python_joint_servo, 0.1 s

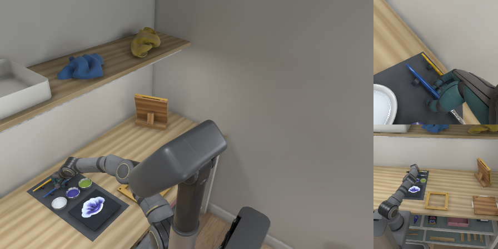R joints 27 74 44 56 -62 29 23, 696 -39 15, 0 1 -100, 100 1 0, 19, tips 11 23 104, 19 54 105, 2 54 105. Torso joints 546. Base. Camera -180 433 1049, 38 -72 -58, -84 -53 10
arm.servo_j([0.464, 1.296, 0.764, 0.980, -1.087, 0.510, 0.406])
arm.gripper.move(0.019)
arm.move_thumb(0.011, 0.023, 0.104)
arm.move_index(0.019, 0.054, 0.105)
arm.move_middle(0.002, 0.054, 0.105)
torso.move(0.546)
base.move(0.000, 0.000, 0.000)

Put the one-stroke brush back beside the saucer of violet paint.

arm.servo_j([0.464, 1.297, 0.769, 0.974, -1.082, 0.517, 0.398])
arm.gripper.move(0.018)
arm.move_thumb(0.011, 0.022, 0.104)
arm.move_index(0.019, 0.053, 0.104)
arm.move_middle(0.004, 0.055, 0.104)
